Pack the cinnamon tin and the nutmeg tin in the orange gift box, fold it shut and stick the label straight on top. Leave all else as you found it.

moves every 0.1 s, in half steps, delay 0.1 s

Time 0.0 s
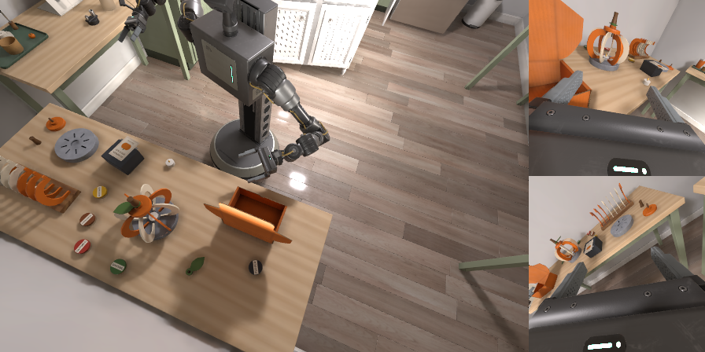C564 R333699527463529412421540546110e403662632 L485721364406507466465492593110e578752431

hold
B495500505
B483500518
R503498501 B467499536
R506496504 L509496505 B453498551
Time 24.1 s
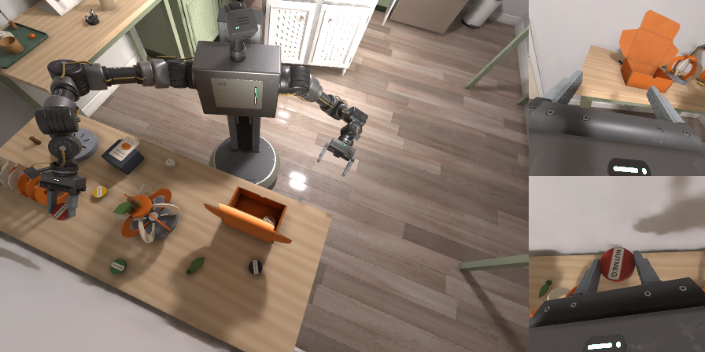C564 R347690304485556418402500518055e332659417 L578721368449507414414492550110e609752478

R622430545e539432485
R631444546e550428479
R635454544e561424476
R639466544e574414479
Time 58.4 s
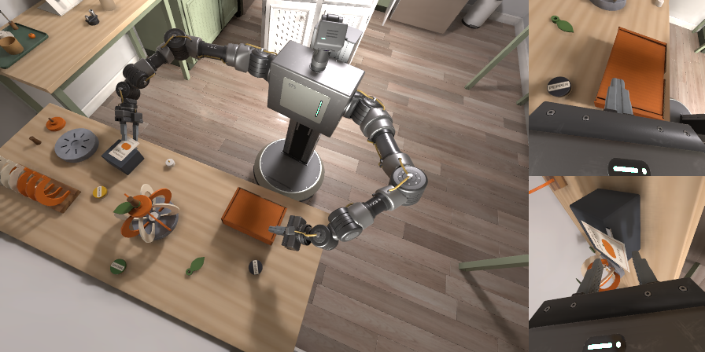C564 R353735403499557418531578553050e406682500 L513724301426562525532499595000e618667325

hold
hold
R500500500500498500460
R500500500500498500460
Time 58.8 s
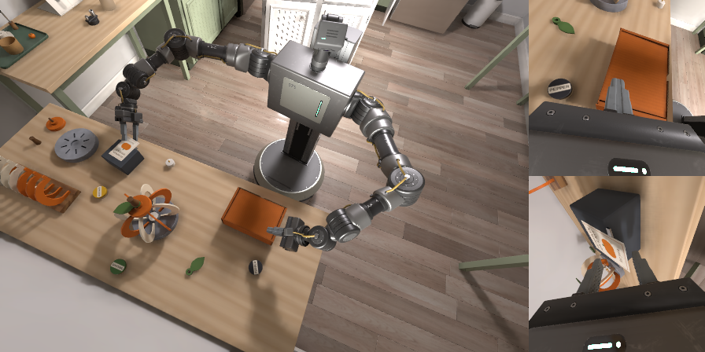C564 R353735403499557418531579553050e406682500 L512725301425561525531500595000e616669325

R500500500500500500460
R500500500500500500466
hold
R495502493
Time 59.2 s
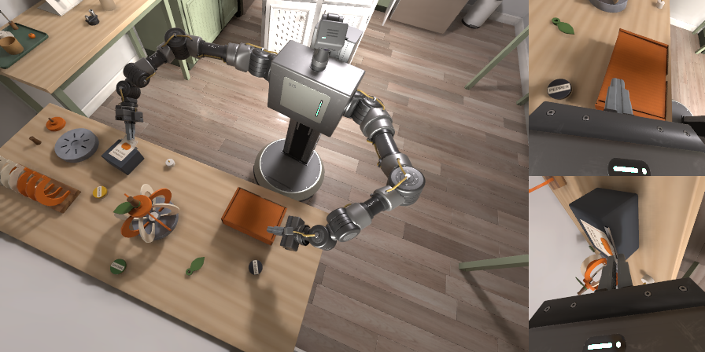C564 R354734404499556417531579553003e407682500 L512724302425561525531500595000e616669325

hold
hold
hold
hold
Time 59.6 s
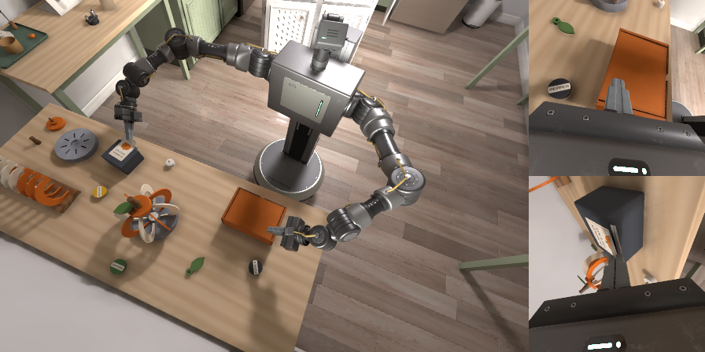C564 R353733403499555416530580552000e407682500 L512724301425561525531500595000e616669325

hold
hold
L495502498
L494502496
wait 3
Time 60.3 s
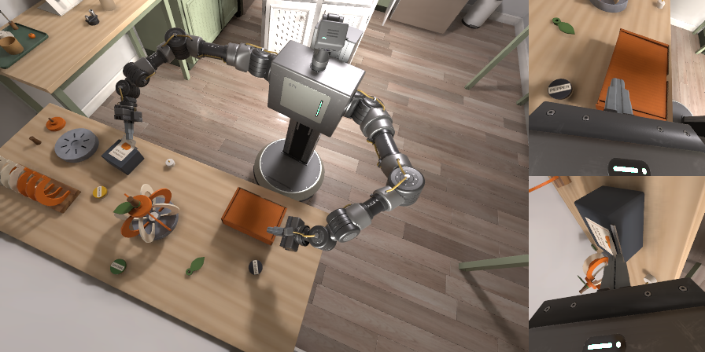C564 R353733403499555416530580552000e407682501 L512724301425561525531500595000e616669325

R499508498
R499496498
R499468498
R501436497
R505404496
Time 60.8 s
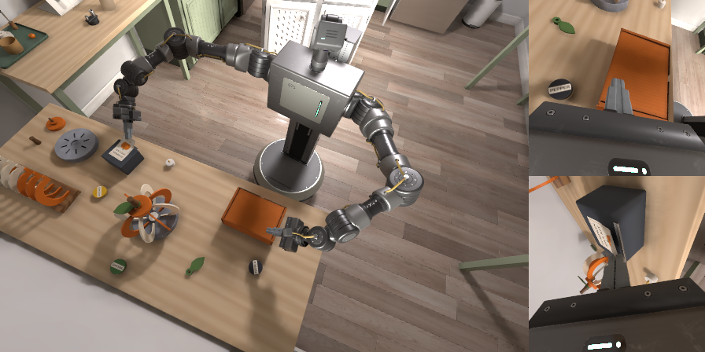C564 R353729403499556417531579553000e407680500 L511725301425561525531500595000e616669325

R515394494
R541406478504496498500e506452499
R573430462508494499500
R603452447510490498500
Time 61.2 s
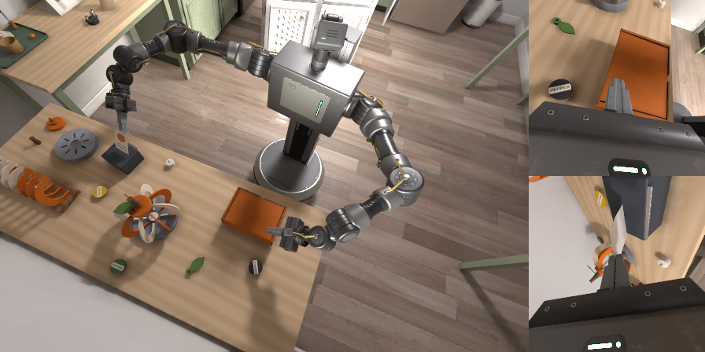C564 R358711401500558418531578555000e407673501 L512725301425561525531500595000e616669325

R622470439512490497500
R632482436510490498500
R637486434508492499500e502476480
R641488437504494498500e503474477
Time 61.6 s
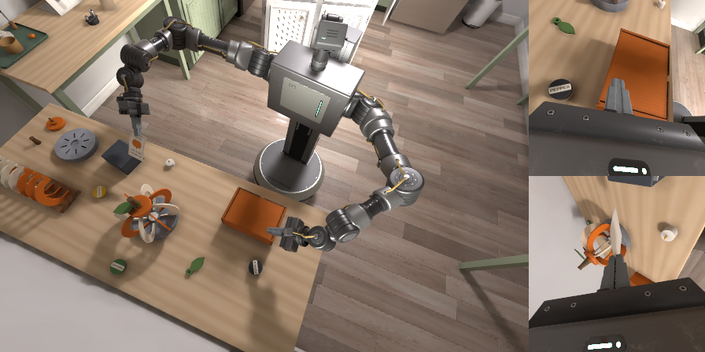C564 R381705389506563423528573562000e408668499 L512725301425561525531500595000e616669325

R641490437
R639494440
R640496435497498499500 L500500500
R636498432497496499500e504470435
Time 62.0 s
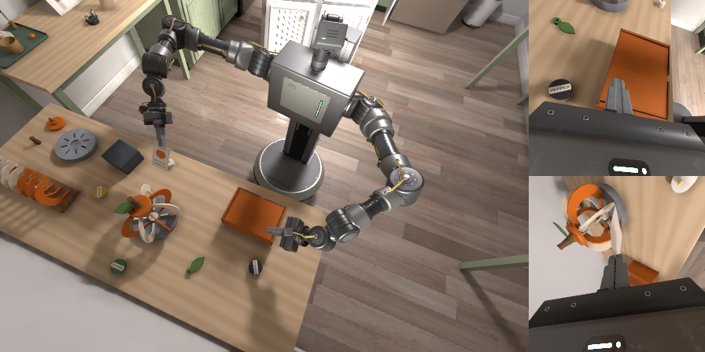C564 R409703376507564423527573563000e408663493 L512725301425561525531500595000e616669325

R633498429497496499500e509464420
R632500423496496502500e515460404
R632502421e521464393
R628502418496498500500e531466384
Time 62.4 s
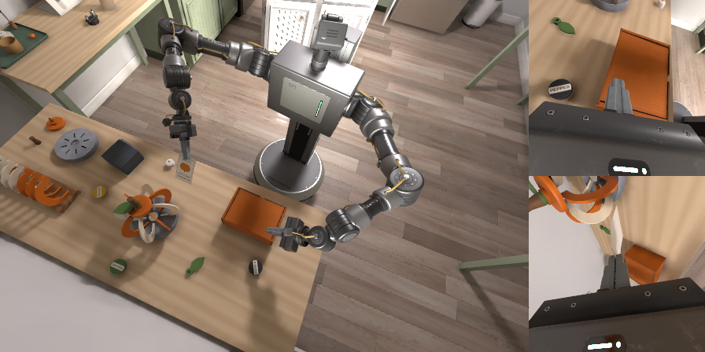C564 R435703362509562422526574562000e410657478 L512725301425561525531500595000e616669325

R625502417496498500500e540468380
R628502414494498501500e550468374
R628502414494498501500e561472373
R627502415e572476375
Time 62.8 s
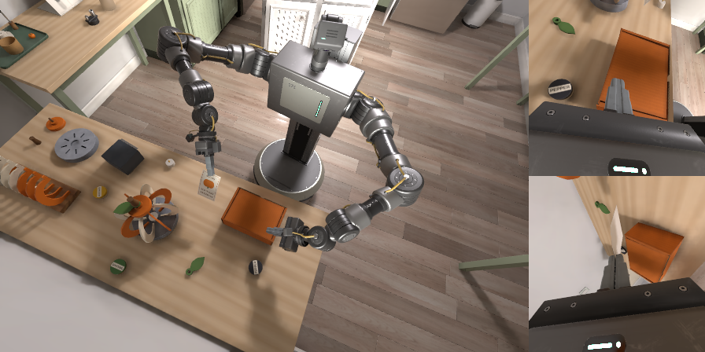C564 R460704345509560421525576560000e417650454 L511725301425561525531500595000e616669325

R623504416496500502500e582484377
R621506417496500502500e589490383
R617512419496500500500e592498390
R601522430496500500500
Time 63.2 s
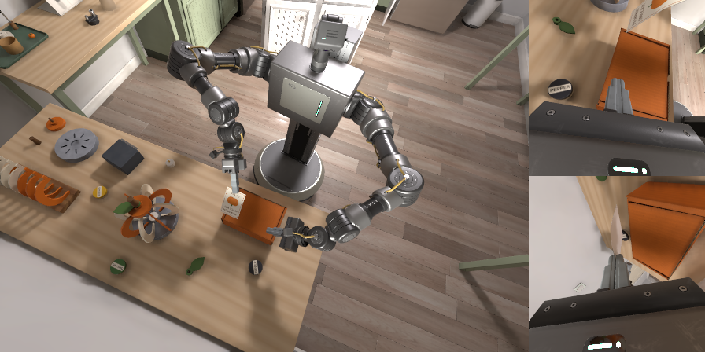C564 R484705328509558419524577559000e433646430 L512725301425561525531500595000e616669325

R577530447
R545530468
R521526484
hold
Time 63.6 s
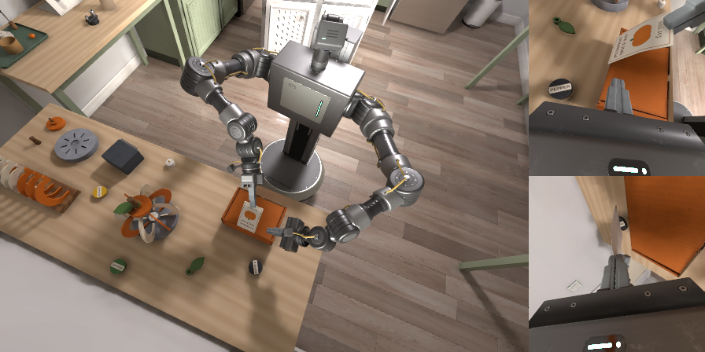C564 R497711319509557418524578557000e446649415 L512725301425561525531500595000e616669325

R501506502
hold
hold
hold
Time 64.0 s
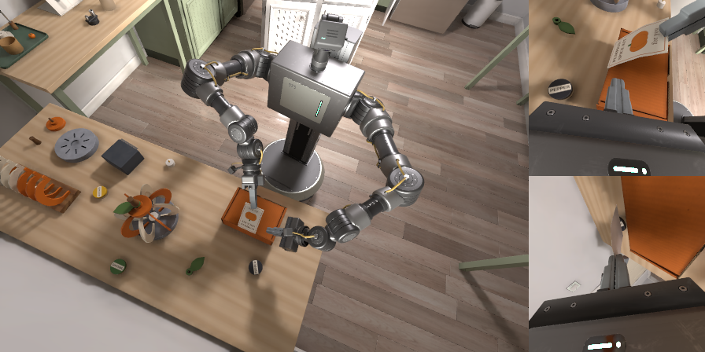C564 R498712319509557418524578557000e446651414 L512725301425561525531500595000e616669325

R502500506498502501500
R505502511
R506514515
R506530515 L498500501
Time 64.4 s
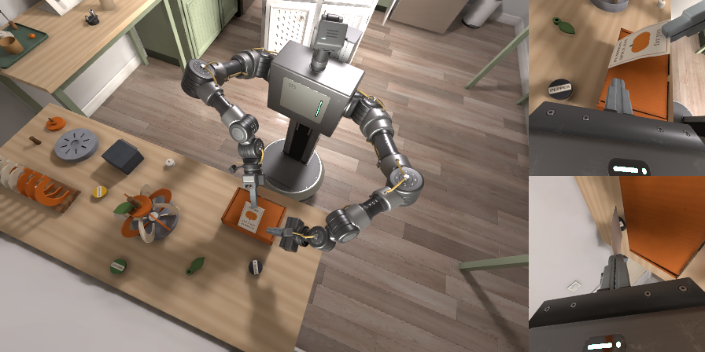C564 R498712320508556418524579556000e446650414 L512725301425561525531500595000e616669325

R508542523e498514494 L485504506
R511546530 L468506512
R515546535 L446512521500502500500
R514548533 L431516528
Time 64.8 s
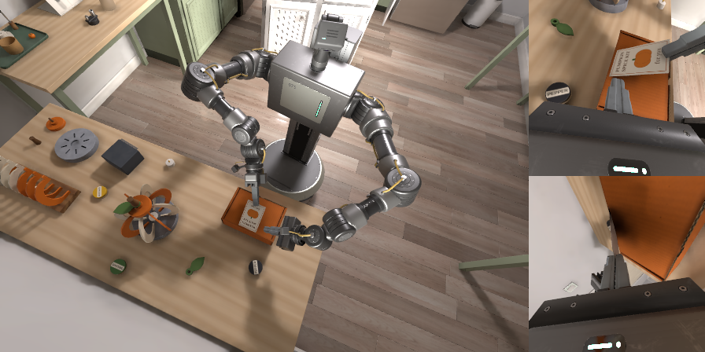C564 R500720325508556418524579557000e446653413 L508725302425561525531500595000e614669325

R511548526 L428526531
R505546517 L439530524
R507536510 L460534517
R505524507 L478530510
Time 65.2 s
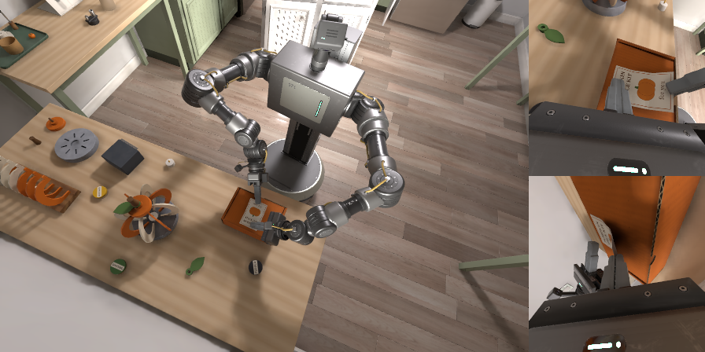C564 R502729329508556418524579556000e445659411 L495731308425561526532500595000e603672325

L493522503
R502504504502500499514 L498514501
R501500502e504492500
L500508500499500498500
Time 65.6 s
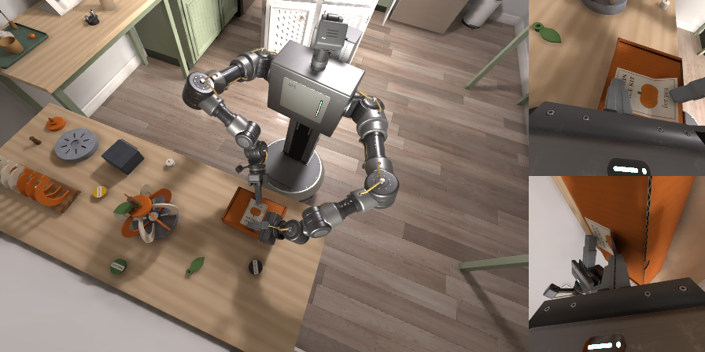C564 R503731330508556418525579557001e445661410 L493734308425561525532500595000e600675325

R500500500500500500500
R500500500
R501498506500498500500 L502508499
R504496514500494500500
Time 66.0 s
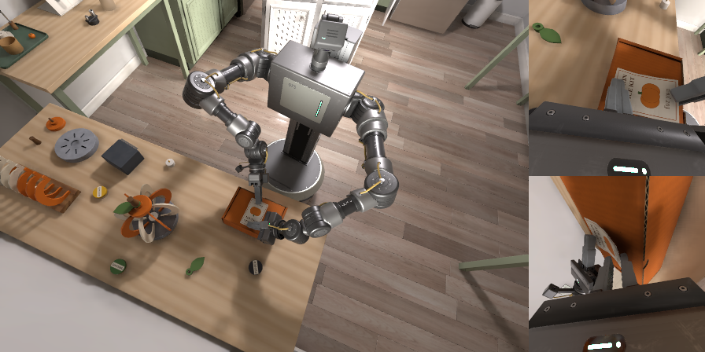C564 R503731330509557418525579557014e445660410 L493734308425561525532501595000e600675325

R505490531500486500500
R501484543500478500500
R481476556500466500500 L502508504
R458468560500456500500 L504508509
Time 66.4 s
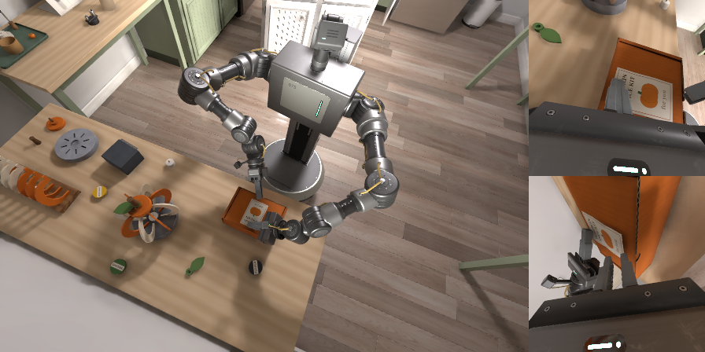C564 R504729337517557419518579559014e440660414 L493734308425561525532501595000e600675325

R425460559500452500500e387512632 L507508517
R405456557499450498540e400510641 L511508526
R395456550499454498540 L516508532
R401462543499460498540 L519508533e526488500
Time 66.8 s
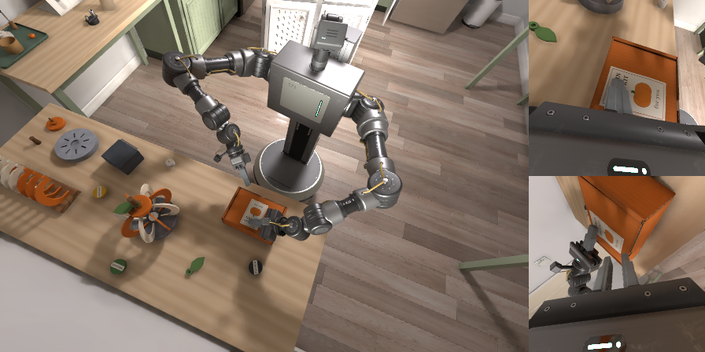C564 R489721348541557428499579562024e421662437 L494734312425561525532501595000e603675324

R422472532500470500540 L520508535
R448482520500480500535 L520508535
R474492509 L519508538
L519508538
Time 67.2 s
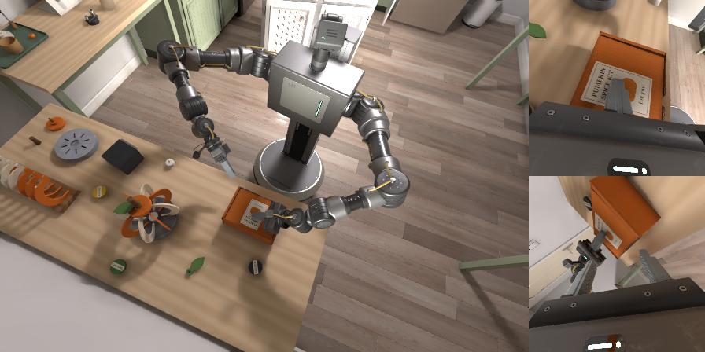C564 R476716354554556437488579560080e413663454 L498734319425561525532501595000e608673324

L519506538
L519506538
L519506538
L518506536
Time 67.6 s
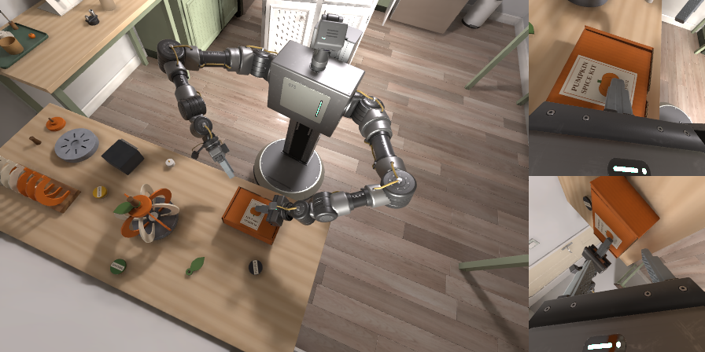C564 R475716354554556437488579560081e412663455 L501734326425561525532500595000e612673324

L517506534
L515506530
L511504521
L508504514
